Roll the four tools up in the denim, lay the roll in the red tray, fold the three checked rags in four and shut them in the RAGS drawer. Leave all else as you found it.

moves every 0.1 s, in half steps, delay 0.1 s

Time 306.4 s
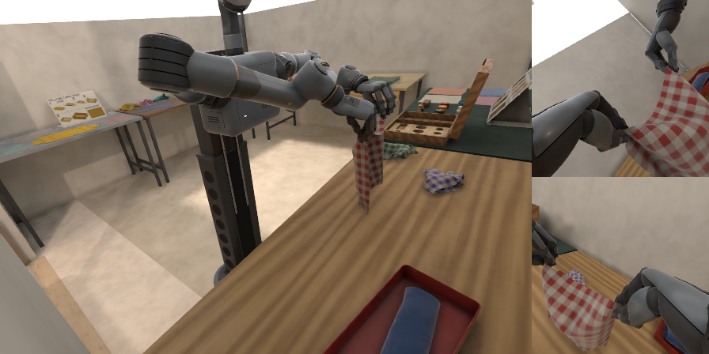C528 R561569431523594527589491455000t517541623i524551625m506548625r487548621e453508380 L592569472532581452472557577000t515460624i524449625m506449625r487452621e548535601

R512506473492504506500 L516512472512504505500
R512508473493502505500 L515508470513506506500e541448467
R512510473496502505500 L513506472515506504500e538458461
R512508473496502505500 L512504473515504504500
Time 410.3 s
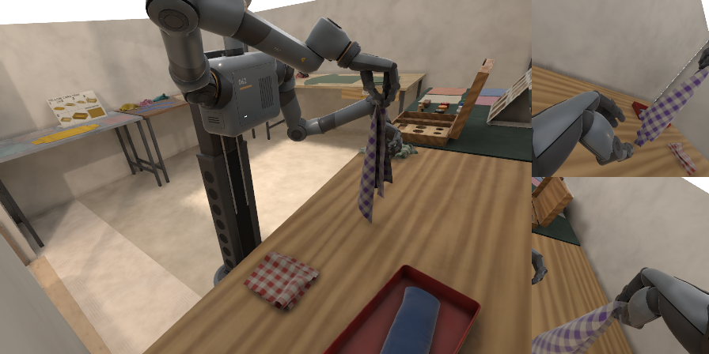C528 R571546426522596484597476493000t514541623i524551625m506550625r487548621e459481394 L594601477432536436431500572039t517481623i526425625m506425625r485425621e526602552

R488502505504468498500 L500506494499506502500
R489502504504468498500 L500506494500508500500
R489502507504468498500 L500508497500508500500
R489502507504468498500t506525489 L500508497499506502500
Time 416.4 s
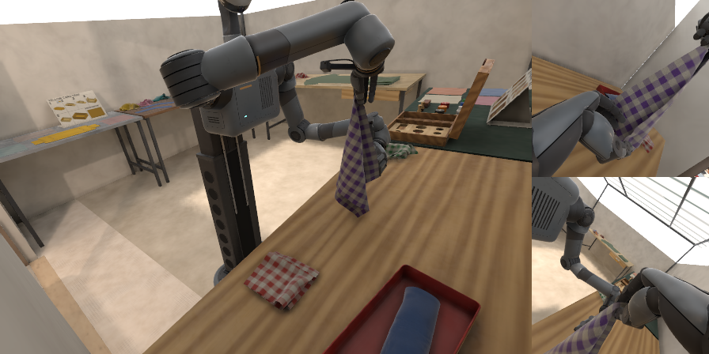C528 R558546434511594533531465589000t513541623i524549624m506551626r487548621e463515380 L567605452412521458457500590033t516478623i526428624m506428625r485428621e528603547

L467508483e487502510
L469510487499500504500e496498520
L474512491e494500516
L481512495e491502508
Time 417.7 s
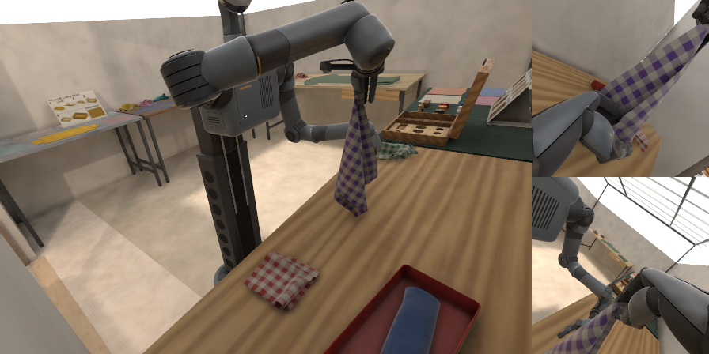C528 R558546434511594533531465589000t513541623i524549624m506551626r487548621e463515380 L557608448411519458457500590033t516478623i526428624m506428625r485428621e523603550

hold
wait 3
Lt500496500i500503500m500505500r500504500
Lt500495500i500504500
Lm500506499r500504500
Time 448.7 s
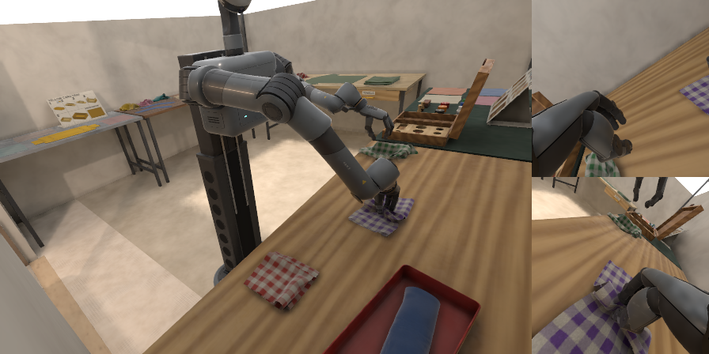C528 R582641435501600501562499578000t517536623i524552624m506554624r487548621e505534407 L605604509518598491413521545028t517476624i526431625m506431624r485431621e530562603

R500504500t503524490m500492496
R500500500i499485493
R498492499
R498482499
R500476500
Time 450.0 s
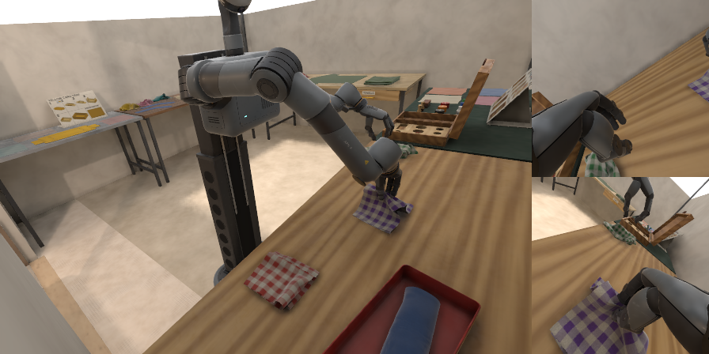C528 R582626435501600501562499578000t517536623i524552625m506553624r487548621e503520405 L605604509518598491413520545028t517476624i526431625m506431624r485431621e530562603

R491444498
R491440498499500502500
R490438497
R491446498
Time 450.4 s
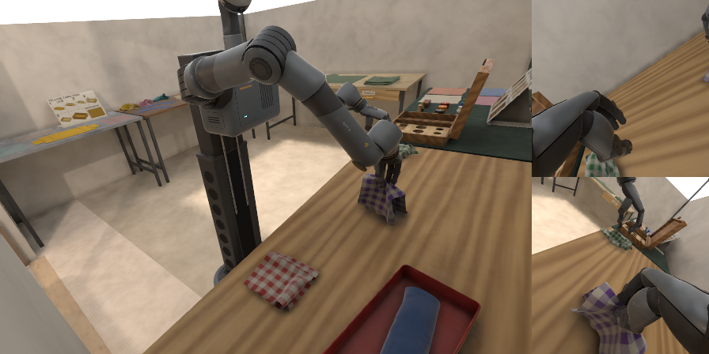C528 R580612434501600500563499578000t517536623i524552625m506553624r487548621e500509404 L605604509518598491413520545028t517476624i526431625m506431624r485431621e530562603

R493460496
R496478499
R498492499
R500500500
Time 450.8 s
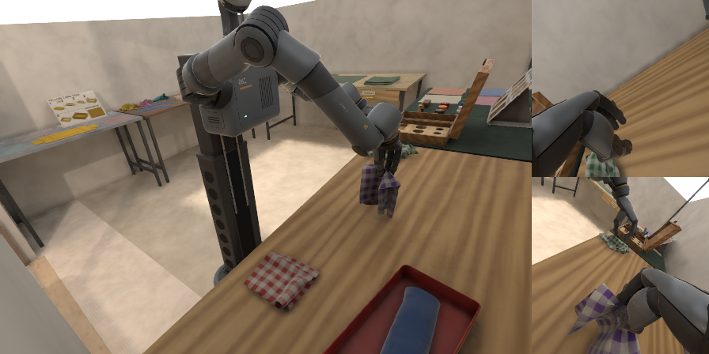C528 R579603433500600500563500578000t517536623i524552625m506553624r487547621e497501405 L605604509518598491413521545028t517476624i526431625m506431624r485431621e530562603

hold
hold
hold
hold
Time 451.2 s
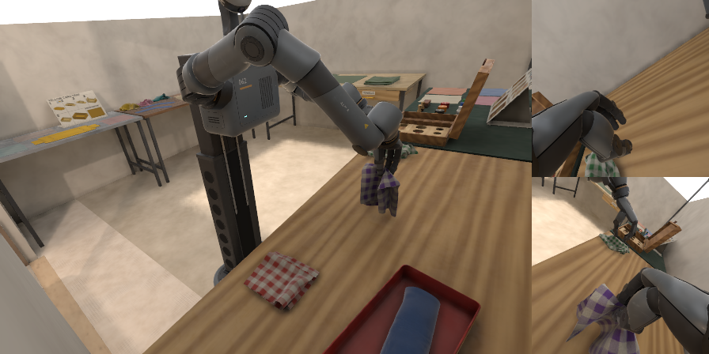C528 R579603434500600500563500578000t517536623i524552625m506553624r487547621e497501405 L605604509518598491413520545028t517476624i526431625m506431624r485431621e530562603

hold
hold
hold
hold
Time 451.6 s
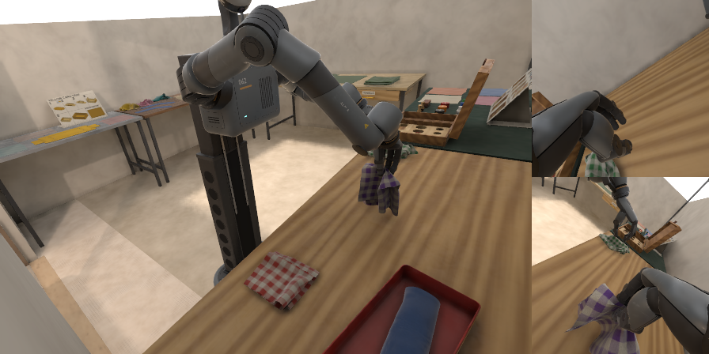C528 R579603434500600500563500578000t517536623i524552625m506553624r487547621e497501405 L605604509518598491413520545028t517476624i526431625m506431624r485431621e530562603

hold
hold
hold
hold
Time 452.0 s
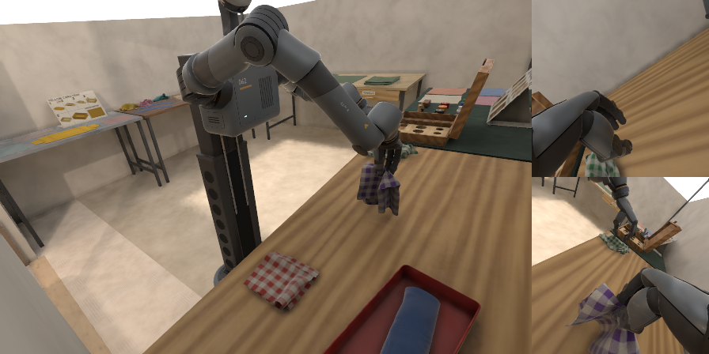C528 R579603434500600500563500578000t517536623i524552625m506553624r487547621e497501405 L605604509518598491413520545028t517476624i526431625m506431624r485431621e530562603

hold
hold
hold
hold
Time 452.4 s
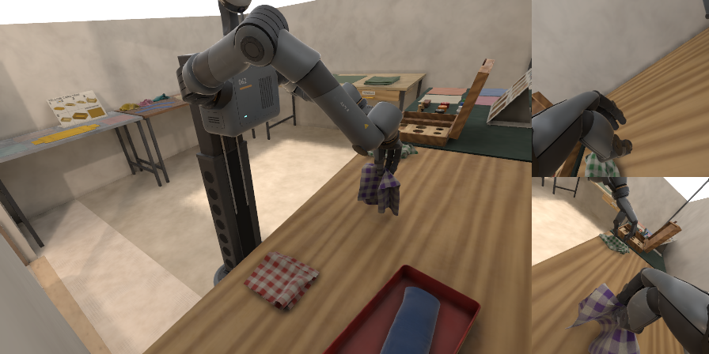C528 R579603434500600500563500578000t517536623i524552625m506553624r487547621e497501405 L605604509518598491413520545028t517476624i526431625m506431624r485431621e530562603

hold
hold
hold
hold
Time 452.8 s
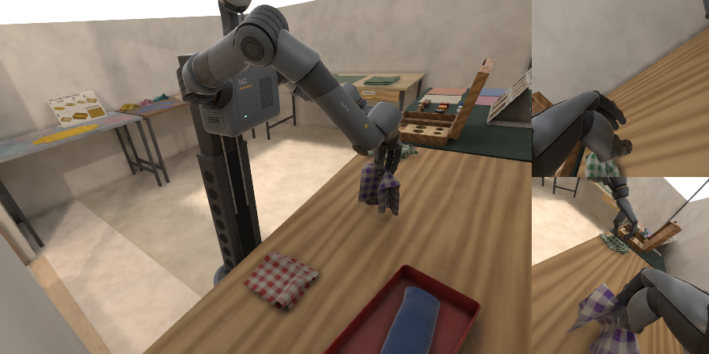C528 R579603434500600500563500578000t517536623i524552625m506553624r487547621e497501405 L605604509518598491413520545028t517476624i526431625m506431624r485431621e530562603

hold
hold
hold
R482498493
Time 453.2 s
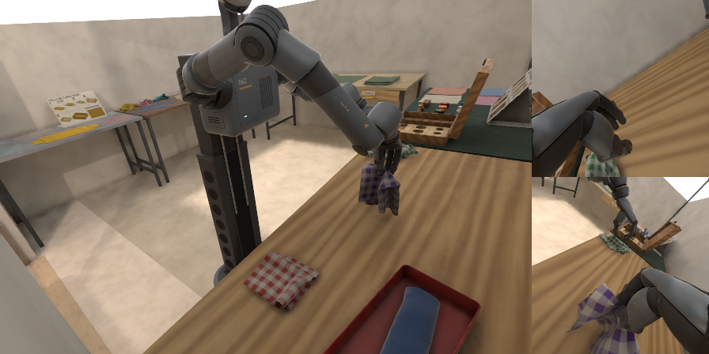C528 R579603434500600500563500578000t517536623i524552625m506553624r487547621e497501405 L605604509518598491413520545028t517476624i526431625m506431624r485431621e530562603

R463496482
R441492471
R425490465
R419490463
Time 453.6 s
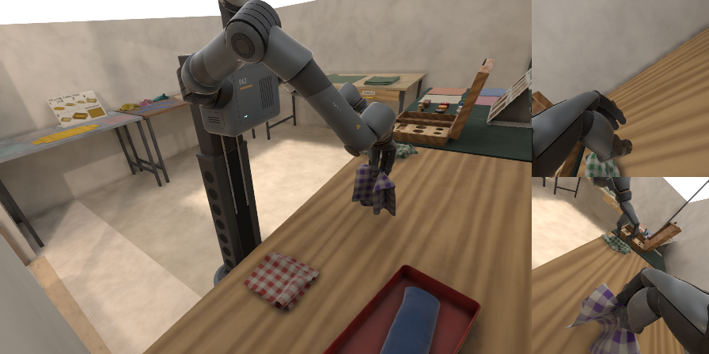C528 R572601430500600500563500578000t517536623i524552625m506553624r487547621e491498401 L605604509518598491413520545028t517476624i526431625m506431624r485431621e530562603

R417490464e427480462
R417494464499502502500e420496456
R419498463e414506456
R417500462e412508462
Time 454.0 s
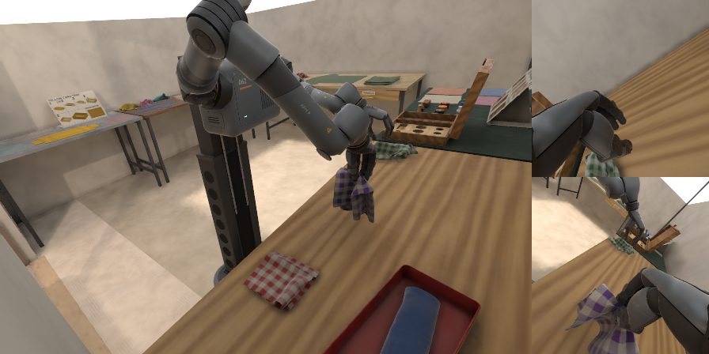C528 R554599422501600500563500577000t517536623i524552625m506553624r487547621e474494391 L605604509518598491413520545028t517476624i526431625m506431624r485431621e530562603

R416502463e412514468
R417502464e410518474
R417504464499500504500e409520481
R417504464e407522487
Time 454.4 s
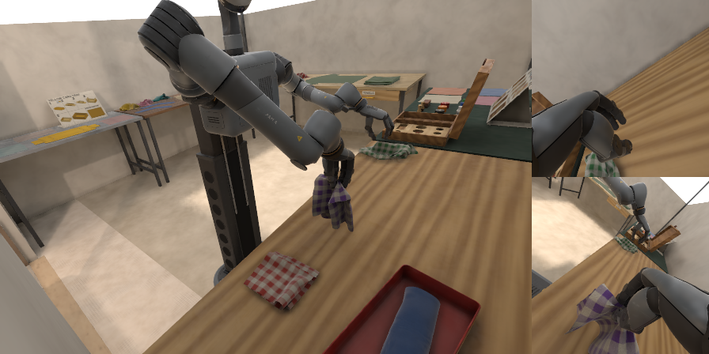C528 R536599415501600500564500577000t517536623i524552625m506553624r487547621e454497384 L605604509518598491413520545028t517476624i526431625m506431624r485431621e530562603

R417504464497498503500e404526493
R419506463496500505500e406528499
R419508466496500505500e410530508
R432508472496500505500e426524511
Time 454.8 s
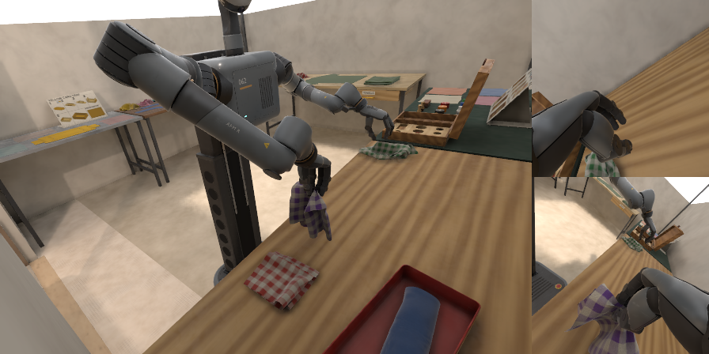C528 R518599407499600498563502577000t517536623i524552625m506553624r487547621e434503382 L605604509518598491413520545028t517476624i526431625m506431624r485431621e530562603

R451506480e450518510
R476504488e476508506
Re496502502
hold
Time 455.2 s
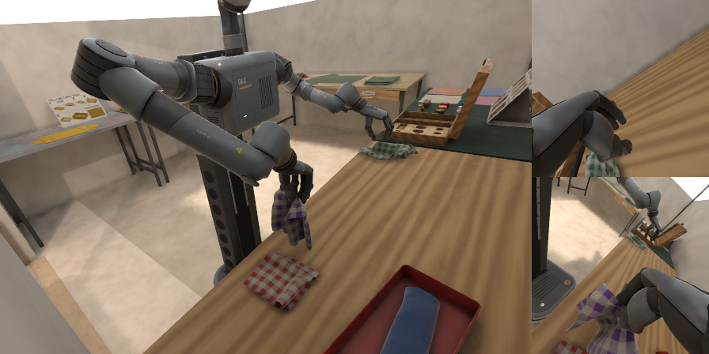C528 R507600403497600496563504577000t517536623i524552625m506553624r487547621e421507384 L605604509518598491413521545028t517476624i526431625m506431624r485431621e530562603

R500502500499500502500
hold
R500502500
hold
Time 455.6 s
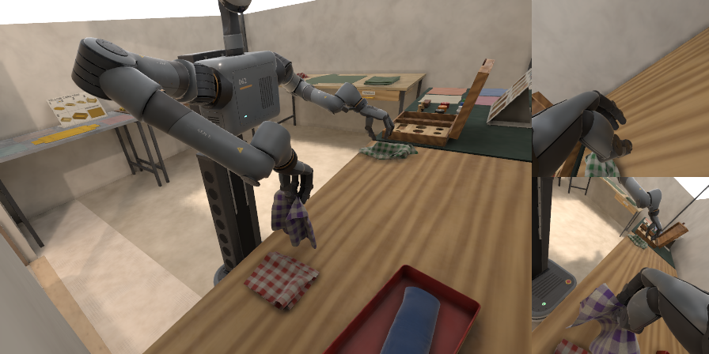C528 R507600403497600496563505577000t517536623i524552625m506553624r487547621e421507384 L605604509518598491413520545028t517476624i526431625m506431624r485431621e530562603

hold
hold
hold
hold
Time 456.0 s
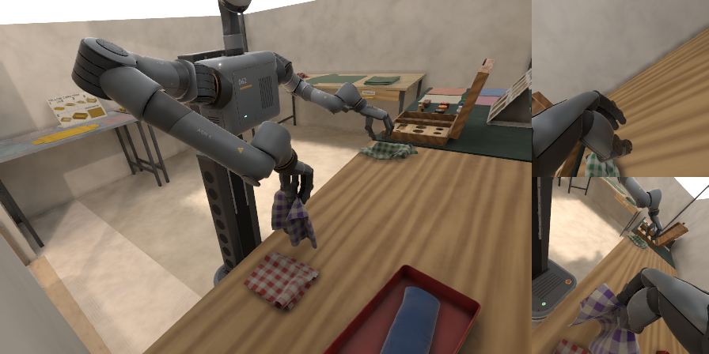C528 R507600402497600496563505577000t517536623i524552625m506553624r487547621e422507384 L605604509518598491413520545028t517476624i526431625m506431624r485431621e530562603

hold
hold
hold
hold
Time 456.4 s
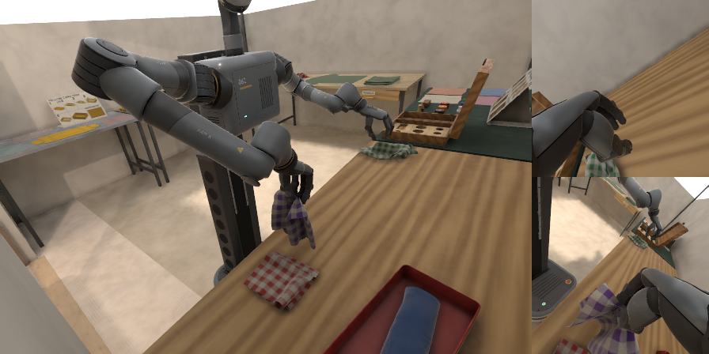C528 R507600403497600496563505577000t517536623i524552625m506553624r487547621e422507384 L605604509518598491413521545028t517476624i526431625m506431624r485431621e530562603

hold
hold
hold
hold
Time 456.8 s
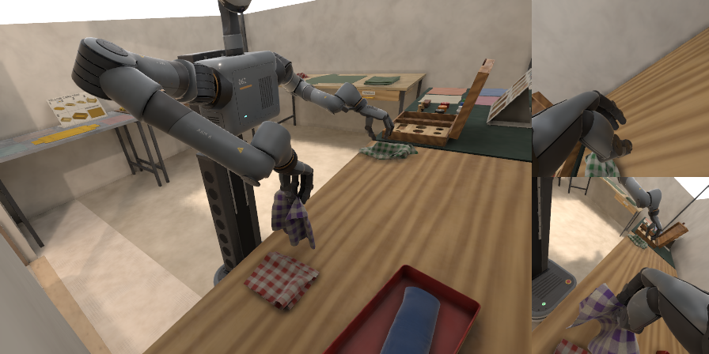C528 R507600403497600496563505577000t517536623i524552625m506553624r487547621e422507384 L605604509518598491413521545028t517476624i526431625m506431624r485431621e530562603

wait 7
R499514502
R497528503497500503500e506516492
R496540505496500505500e511520491
R496546505493500505500e519518490
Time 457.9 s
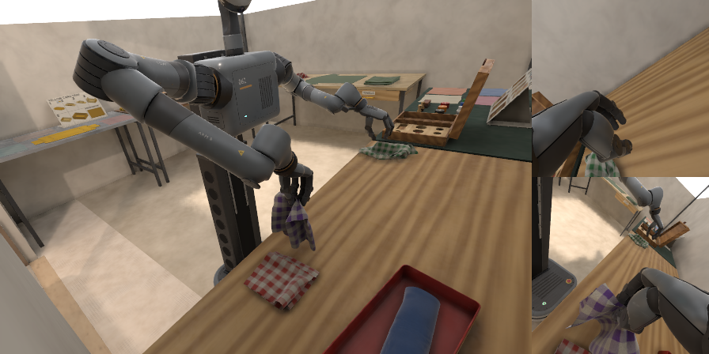C528 R507602403496600496563506577000t517536623i524552625m506553624r487547621e423508383 L605604509518598491413521545028t517476624i526431625m506431624r485431621e530561603

R499542507493500505500
R505534510493500505500
R514526520492500506500
R523520532491500508500e549504489
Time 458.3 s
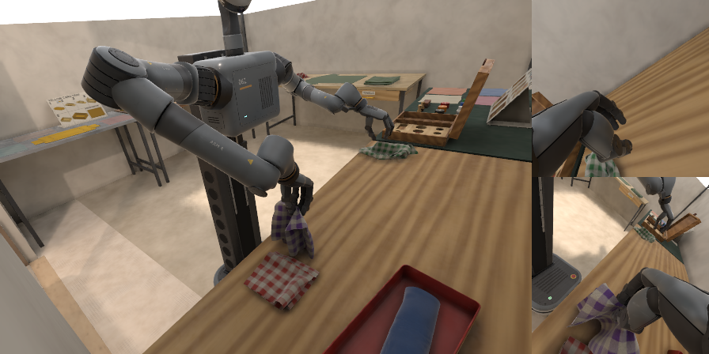C528 R507611404492599491563512577000t517536623i524552625m506553624r487547621e428511381 L605604509518598491413521545028t517476624i526431625m506431624r485431621e530562603

R530518539489500507500e556502490
R532518540489500507500
R529520537489500509500
R524522536489500509500
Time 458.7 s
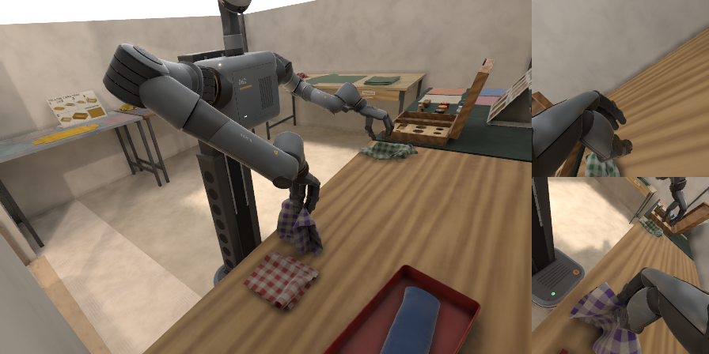C528 R513615411487598483562522576000t517536623i524552625m506553624r487547621e440511379 L605604509518598491413520545028t517476624i526431625m506431624r485431621e530562603

R526522535489500509500
R526524535488500508500
R526526535488500508500
R524526533489500509500
